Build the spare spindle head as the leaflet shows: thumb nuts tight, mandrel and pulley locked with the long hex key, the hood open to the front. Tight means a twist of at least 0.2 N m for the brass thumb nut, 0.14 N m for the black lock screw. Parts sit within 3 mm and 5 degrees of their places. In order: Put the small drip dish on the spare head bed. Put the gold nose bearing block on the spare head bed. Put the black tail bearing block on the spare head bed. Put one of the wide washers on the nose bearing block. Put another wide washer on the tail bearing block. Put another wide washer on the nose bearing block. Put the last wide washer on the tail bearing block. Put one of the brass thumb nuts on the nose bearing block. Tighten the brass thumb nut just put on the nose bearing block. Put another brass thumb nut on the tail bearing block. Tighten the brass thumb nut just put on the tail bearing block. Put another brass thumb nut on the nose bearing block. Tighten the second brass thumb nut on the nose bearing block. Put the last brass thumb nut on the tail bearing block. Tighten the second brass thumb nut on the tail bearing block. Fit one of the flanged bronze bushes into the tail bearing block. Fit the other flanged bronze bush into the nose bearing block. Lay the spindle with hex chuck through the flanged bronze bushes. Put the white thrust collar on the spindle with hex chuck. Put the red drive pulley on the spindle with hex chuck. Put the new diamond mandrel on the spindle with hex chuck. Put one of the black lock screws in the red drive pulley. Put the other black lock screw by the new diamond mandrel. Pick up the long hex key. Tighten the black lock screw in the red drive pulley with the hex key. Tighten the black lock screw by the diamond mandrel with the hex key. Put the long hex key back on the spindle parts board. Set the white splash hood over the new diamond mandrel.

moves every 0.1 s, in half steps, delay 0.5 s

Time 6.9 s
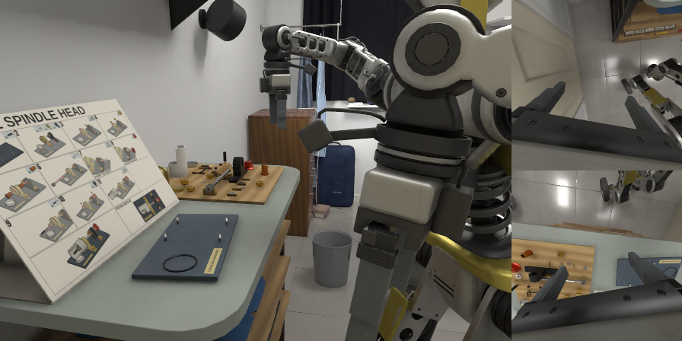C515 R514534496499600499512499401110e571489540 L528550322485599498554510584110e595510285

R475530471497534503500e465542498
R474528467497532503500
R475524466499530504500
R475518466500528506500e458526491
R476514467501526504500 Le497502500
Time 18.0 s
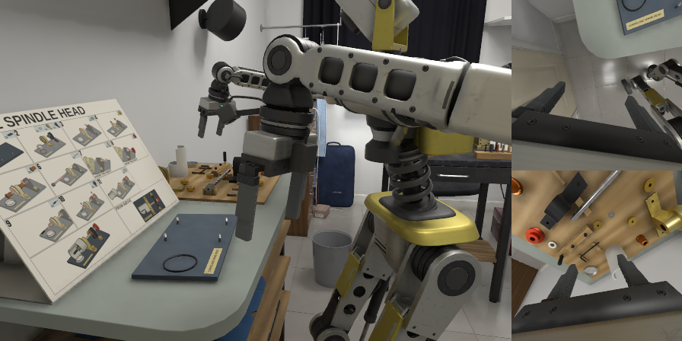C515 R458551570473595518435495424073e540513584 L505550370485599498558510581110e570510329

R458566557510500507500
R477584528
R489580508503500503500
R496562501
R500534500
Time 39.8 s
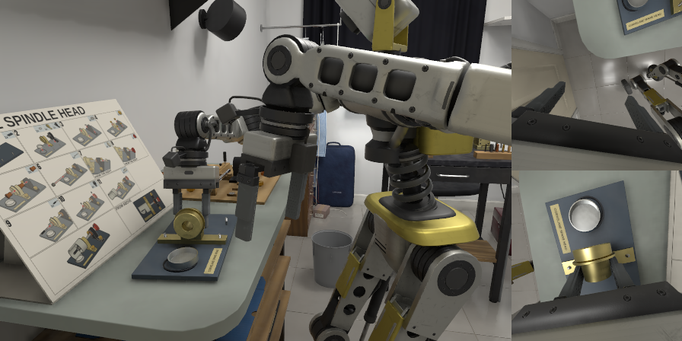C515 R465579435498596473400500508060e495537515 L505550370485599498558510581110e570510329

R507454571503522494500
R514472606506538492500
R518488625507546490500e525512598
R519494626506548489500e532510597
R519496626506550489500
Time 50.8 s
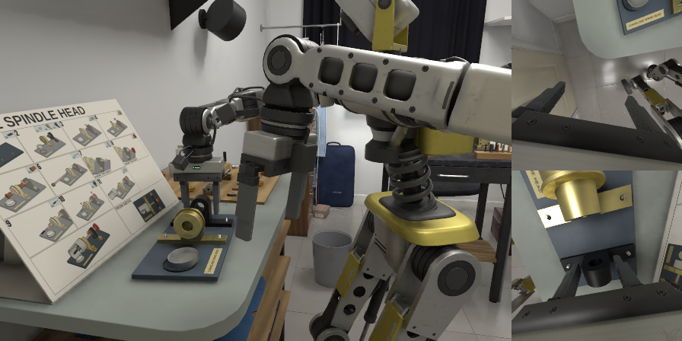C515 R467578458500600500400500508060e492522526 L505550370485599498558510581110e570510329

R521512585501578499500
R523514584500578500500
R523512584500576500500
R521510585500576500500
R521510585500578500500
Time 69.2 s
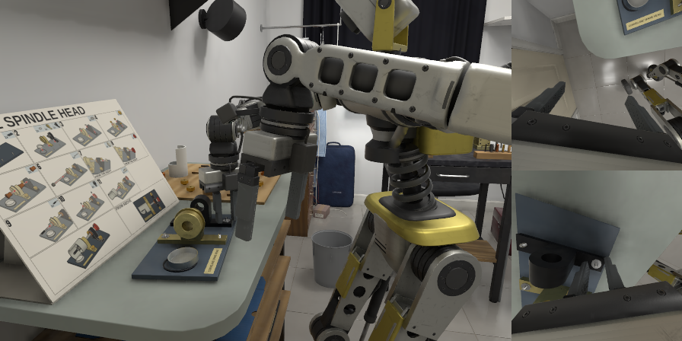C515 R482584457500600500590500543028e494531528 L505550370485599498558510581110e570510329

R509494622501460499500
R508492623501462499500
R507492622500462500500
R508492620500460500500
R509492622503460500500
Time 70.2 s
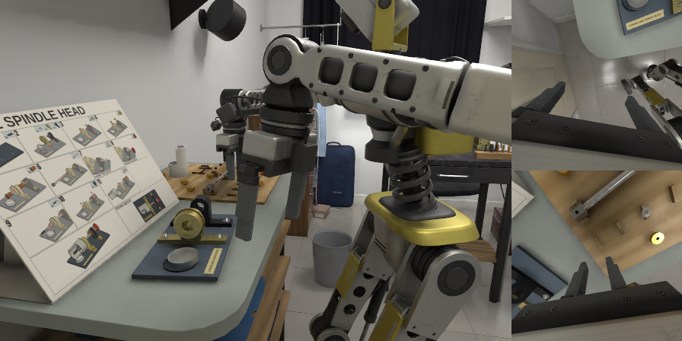C515 R485572510500600499551501586033e521519574 L505550370485599498558510581110e570510329

hold
R500504503
hold
hold
hold
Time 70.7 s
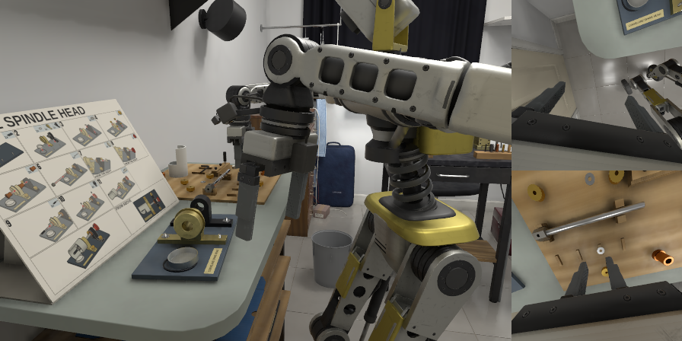C515 R487572538500600500524500597033e542513585 L505550370485599498558510581110e570510329

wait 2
R500518500
R500540500
R500550500
R500546500
R500536500
R501524499
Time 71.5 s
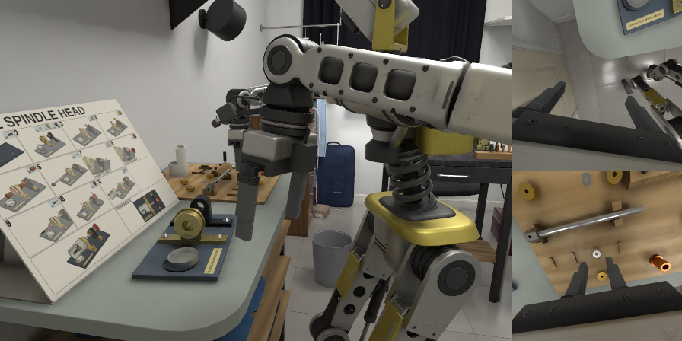C515 R487574539500600500522500598033e543513585 L505550370485599498558510581110e570510329

R500512500
R500504500
hold
R500500500500500500481
hold
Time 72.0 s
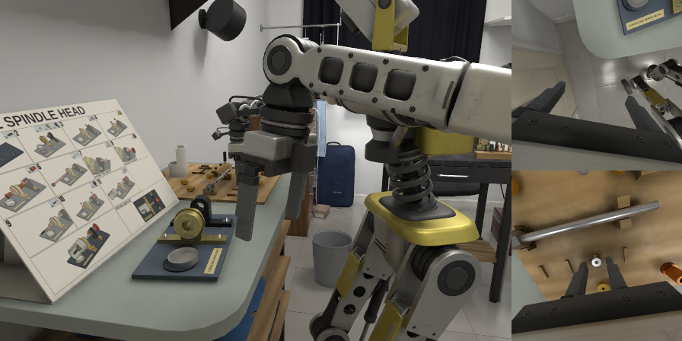C515 R487584539500600500522500598033e542515584 L505550370485599498558510581110e570510329

hold
hold
R500500500500500500496
hold
hold
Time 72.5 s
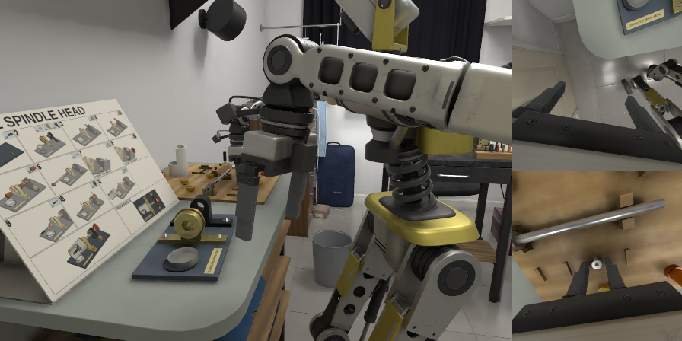C515 R487586539500600500522500598017e541516584 L505550370485599498558510581110e570510329

hold
R497484483500496500500
R498470460500492500500
R495474426500488500500e452506482
R493488401500482500500e428520466
R490494387500480500500e414530452
R493496384500480500500e413526445
R492494385499480501500e415522435
R492492385499478501500
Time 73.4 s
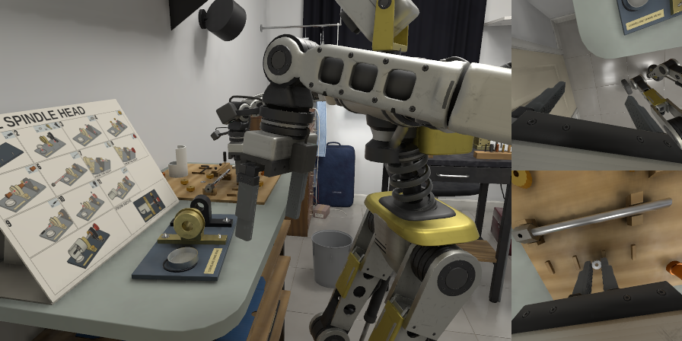C515 R487582533500600500518500598017e539516584 L505550370485599498558510581110e570510329

R492494385500478500500
R492494385500480500500
R492494385500480500500
R492494385500480500500
R492494385499480501500
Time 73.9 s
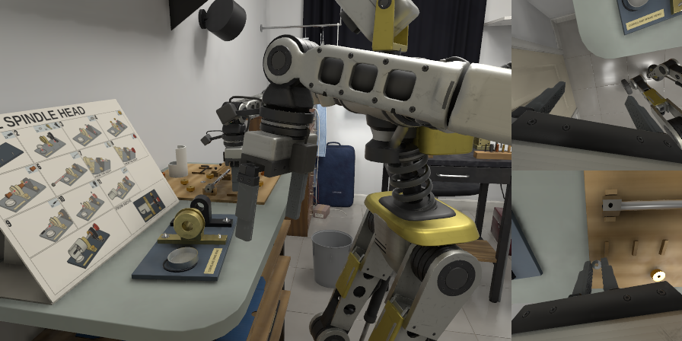C515 R485580503500600500500500600017e518522571 L505550370485599498558510581110e570510329

R492494385499478501500
R492494385500478500500
R492494385500480500500
R493494387499480501500
R495496394497480500500
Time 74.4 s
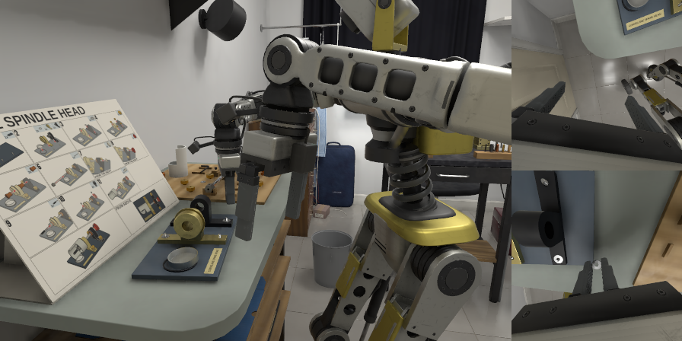C515 R483579473500600501481499598017e499527546 L505550370485599498558510581110e570510329

R494510425497486500500
R495522457499492501500
R496520484
R499508496
hold
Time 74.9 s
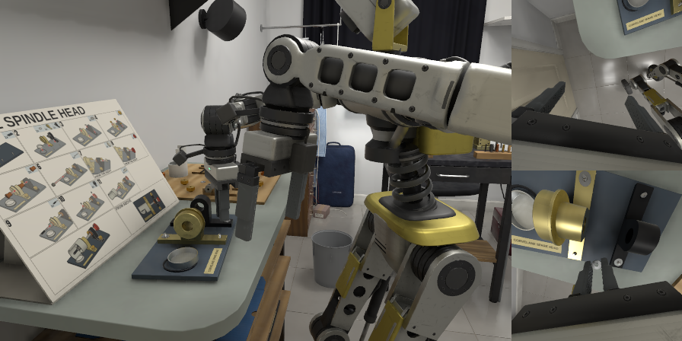C515 R481577442500600501462499593017e491526516 L505550370485599498558510581110e570510329

hold
hold
hold
hold
hold
hold
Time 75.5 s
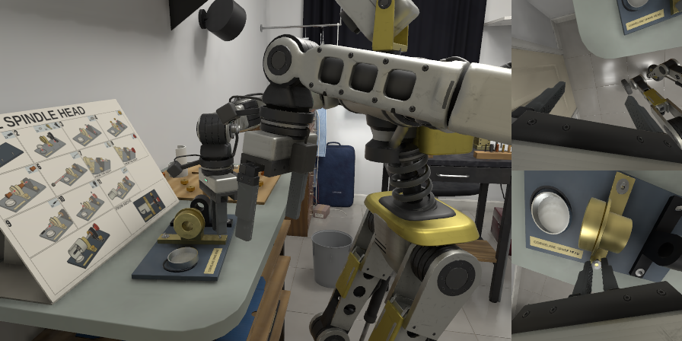C515 R480580434500600500457500590017e492527505 L505550370485599498558510581110e570510329

R500502500
R500506500
R499510501
R500508500
R500506500
R500504500
R500504500
R500504500
R500506500
R500506500
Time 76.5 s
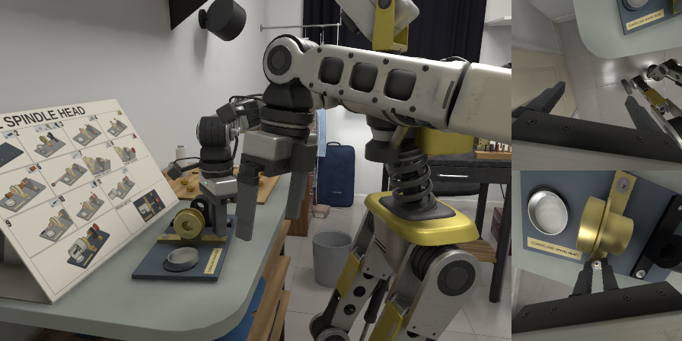C515 R480582434500600500457500590017e492528505 L505550370485599498558510581110e570510329

R500506500
R500504500
R500504500
hold
R500504500501500499500
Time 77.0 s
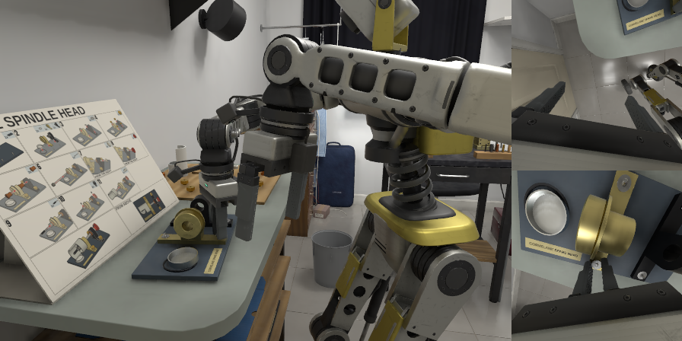C515 R480583434500600500457500590017e492528505 L505550370485599498558510581110e570510329

hold
hold
R500500500
hold
hold
hold
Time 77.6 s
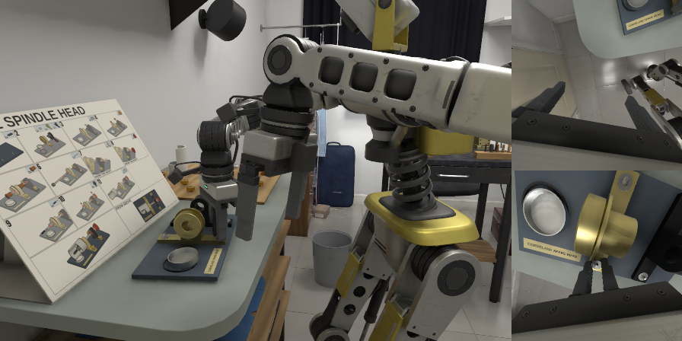C515 R480584434500600500457500590017e492529505 L505550370485599498558510581110e570510329

R500500500500500500511
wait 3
R500494500500500500505
R500470506500502500500
R500448520500508500500
R505456559500524500500
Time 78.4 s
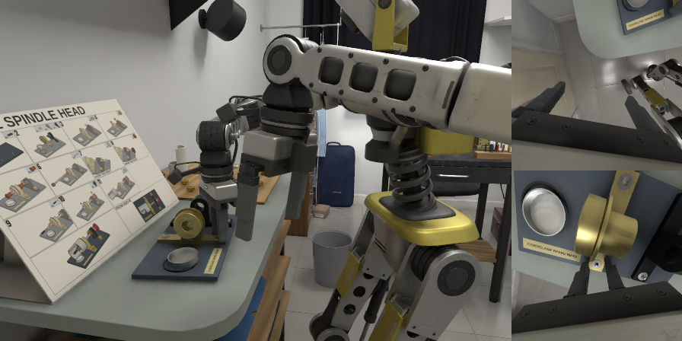C515 R480584434500600501457499590028e492528505 L505550370485599498558510581110e570510329

R508476601500538500500
R509492622500546500500
R509496625500548500500
R508496623500548500500
R505498623501548499500
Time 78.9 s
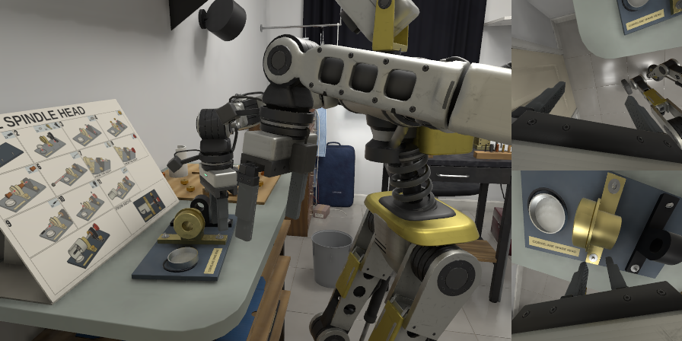C515 R480577437500600501461500592033e492526507 L505550370485599498558510581110e570510329

R498498624501550499500
R491498623501548499500
R481496621500546500500
R473496618500546500500
R466496617500546500500
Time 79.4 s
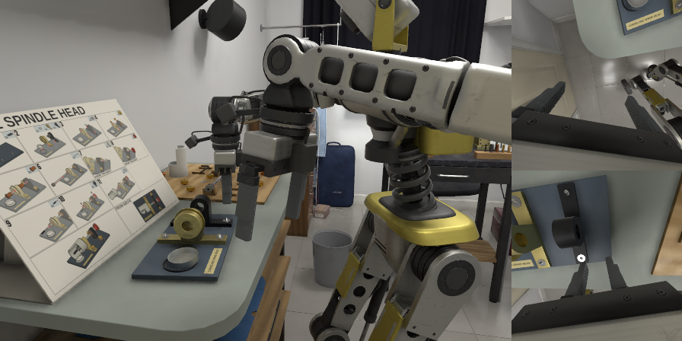C515 R482574466499600500498500600033e495526536 L505550370485599498558510581110e570510329

R459498615501546499500
R452496614501544499500
R449496611500542500500
R446496608500542500500
R445496609501542501500
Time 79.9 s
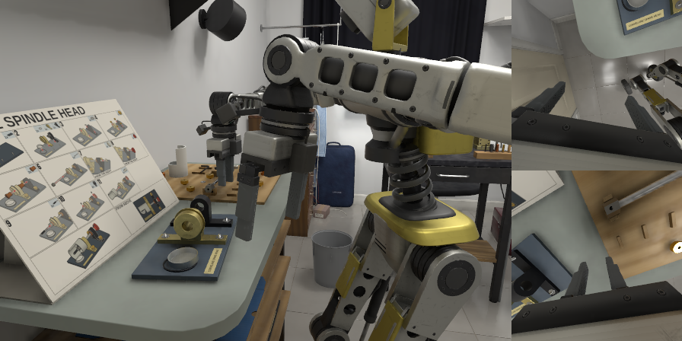C515 R478573501500600500545500589033e510524563 L505550370485599498558510581110e570510329

R443496608501542501500
R448500598500538500500
R462514570500528500500
R480524539501516501500
R493520515
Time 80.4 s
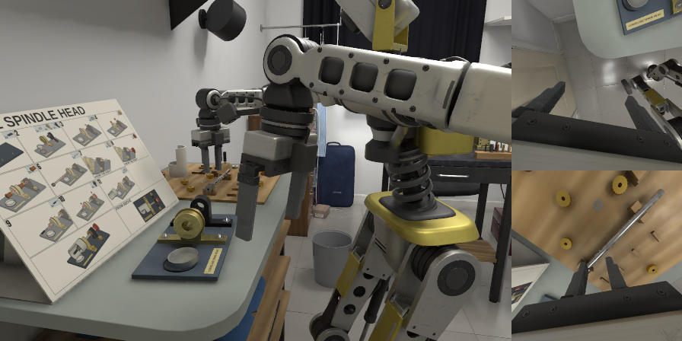C515 R466572528500600500574500567033e522520574 L505550370485599498558510581110e570510329

hold
R499500499
hold
hold
hold
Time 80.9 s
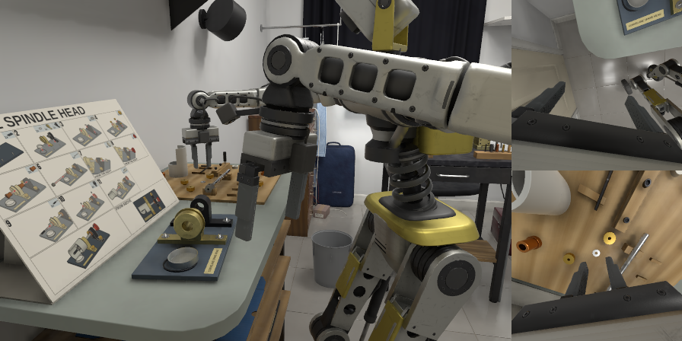C515 R455575550500600500591500542033e523520575 L505550370485599498558510581110e570510329

hold
R500520497
R500540497e499504499
R501550499
R500546500
R501538499
R500526500
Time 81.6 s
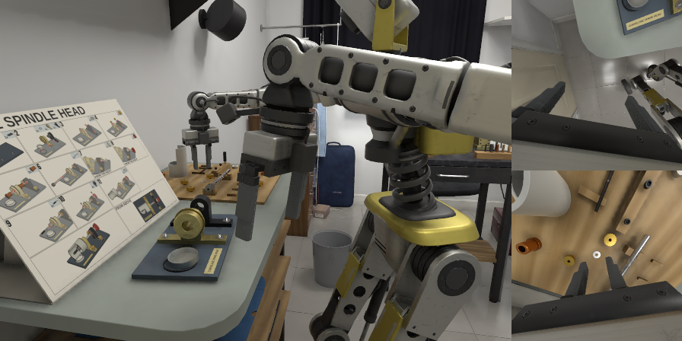C515 R455575550500600500591500542033e523520575 L505550370485599498558510581110e570510329

R500512500
hold
hold
R500504500500500500481
hold
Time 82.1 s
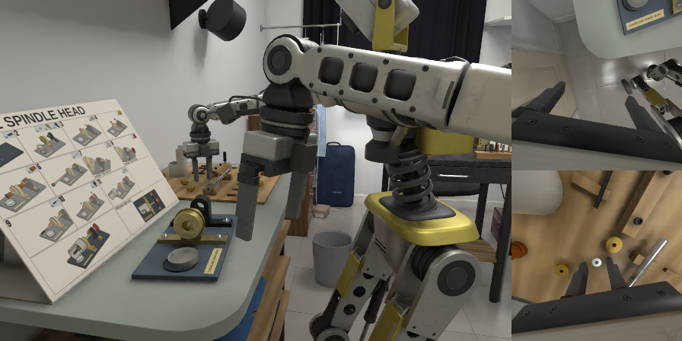C515 R455586550500600500590500543033e522523574 L505550370485599498558510581110e570510329

hold
hold
hold
R500504500500500500496
hold
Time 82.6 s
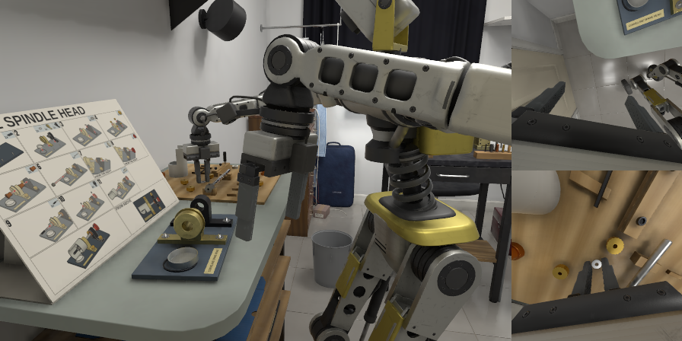C515 R455587550500600500591500542017e522523574 L505550370485599498558510581110e570510329

hold
R500476500
R502450493
R499438462500492500500
R498450424500484500500
R496468398500480500500
R496482390500478500500
R496488387500476500500
R496490387500476500500
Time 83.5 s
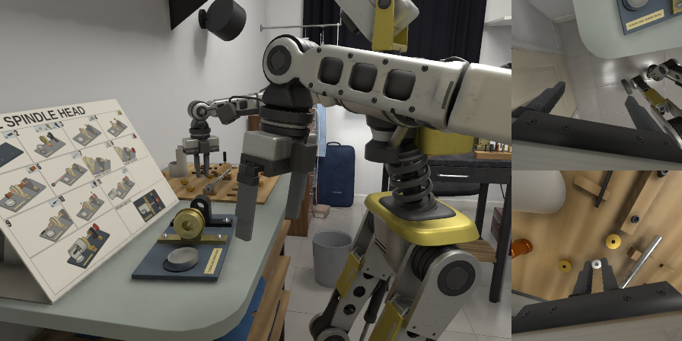C515 R455581549500600500590500543017e522521574 L505550370485599498558510581110e570510329

R496492387500476500500
R498490385499476499500
R498490385499476499500
R496490387500476500500e454492427
R496490387499476501500e457492422
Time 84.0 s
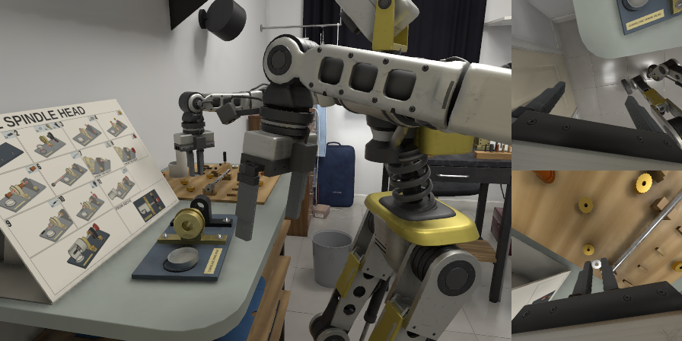C515 R454574521500600500580500560017e513522566 L505550370485599498558510581110e570510329

R496490387499476501500
R496492387500476500500
R496494390500476500500
R497512405499480501500
R498536426499484501500
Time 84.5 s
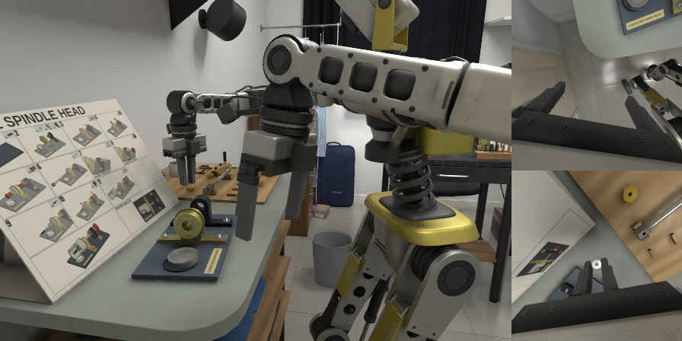C515 R453571491500600500565500576017e499523548 L505550370485599498558510581110e570510329

R499550459
R500548486
R499530501
R500512503500500500500
hold
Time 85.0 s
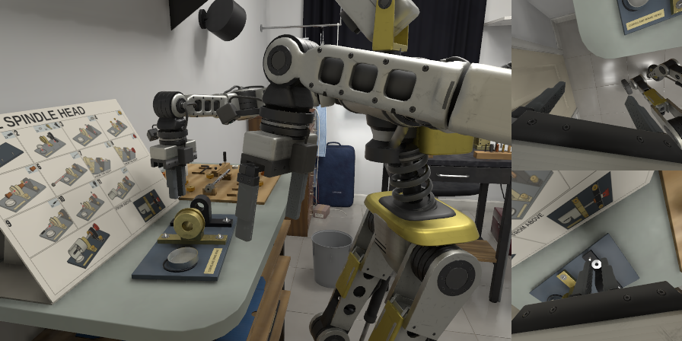C515 R452571465500600500549500587017e491522525 L505550370485599498558510581110e570510329

hold
hold
hold
hold
hold
hold
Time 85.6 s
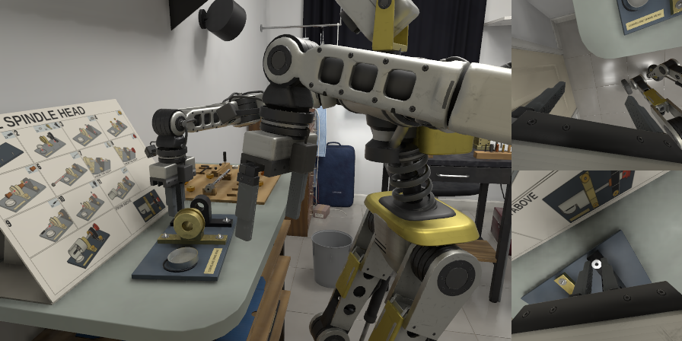C515 R452580459500600500545500589017e492526520 L505550370485599498558510581110e570510329

R500502500
R500506500
R501510499
R501508499
R500506500
R500506500
R500506500
R500508500
R500510500
R500512500
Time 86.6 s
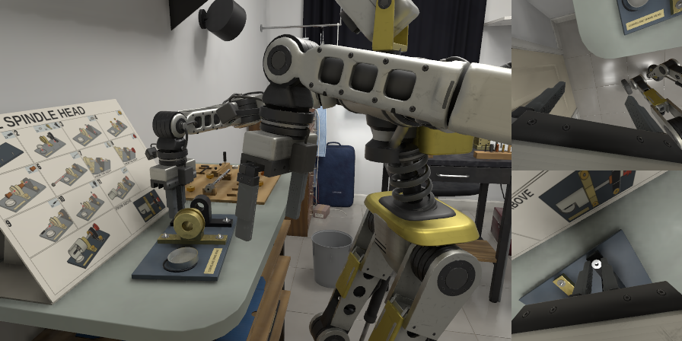C515 R452581459500600500545500589017e492526520 L505550370485599498558510581110e570510329

R500514500
R500500500
hold
hold
hold
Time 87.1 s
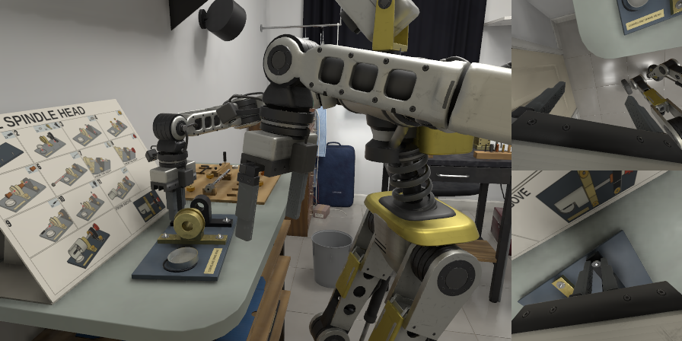C515 R452583459500600500545500589016e492527520 L505550370485599498558510581110e570510329

hold
hold
R500500500
R500504500
R500508500
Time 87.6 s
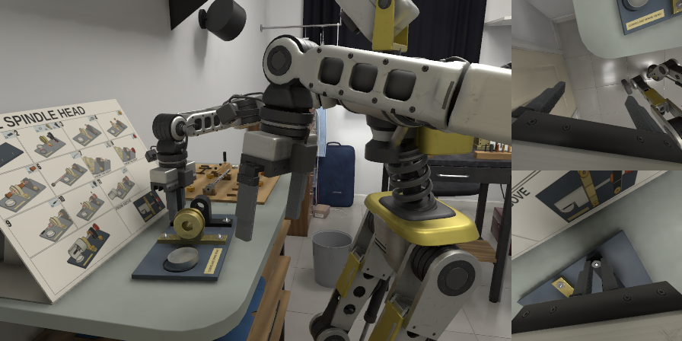C515 R452583459500600500545500589016e492527519 L505550370485599498558510581110e570510329

R500508500
R500506500
R500508500
hold
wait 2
R500500500
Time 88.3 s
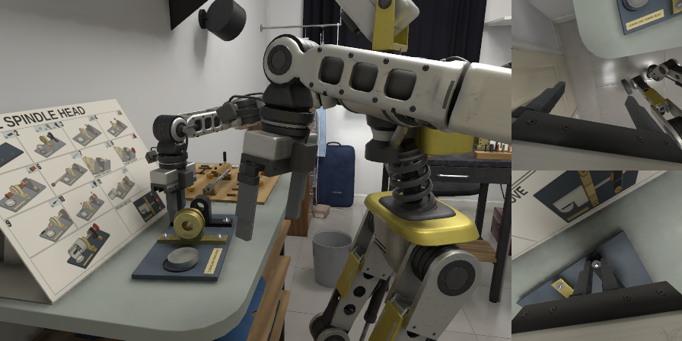C515 R452583459500600500545500589016e492527519 L505550370485599498558510581110e570510329

hold
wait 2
R500500500500500500511 L481510518500502497467
R500498500 L460522539
R500482500 L438534560500504494500
R500464500 L427542574500506492500
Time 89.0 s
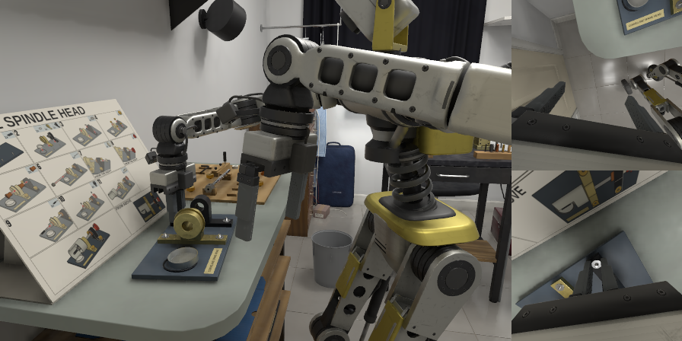C515 R452584459500600500545500589016e492527519 L505550370485599498558510581110e570510329

R500460500 L421546582500506492500
R501468501 L418546582502506493500
R500480500 L418544582502508493500
L418546582500508492500
R500500500 L417546581500506492500
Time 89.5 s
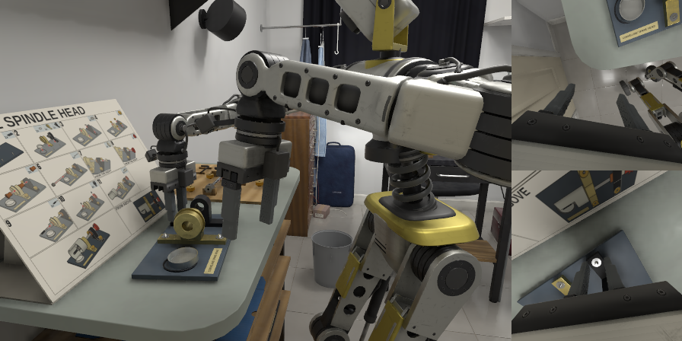C515 R452581459500600500545500589027e492527520 L495555379488599499561508579077e558512331

L422544575502506493500
L444544554
L468544531500502500500
L486528511
L494510503
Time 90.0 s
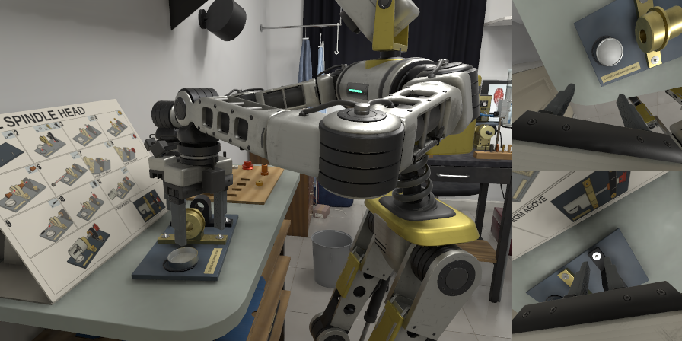C515 R452576459500600500545500589027e491524520 L474568401497600499566502575077e528519348

hold
hold
hold
L500516500500508500504
L499532501500514500500
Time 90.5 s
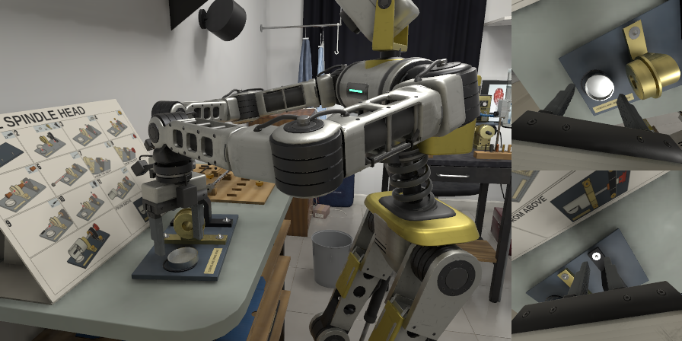C515 R452576459500600500545500589027e491524520 L463577412500600500568500574077e516524363

L497538500
L499532499500504500500
L499518499
hold
L500500500
L500500500500500500480
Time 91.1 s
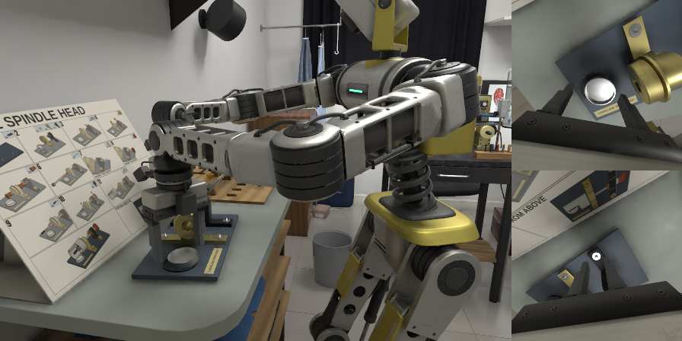C515 R452576459500600500545500589027e491524520 L463580412500600500571500570081e517525363

hold
hold
hold
hold
hold
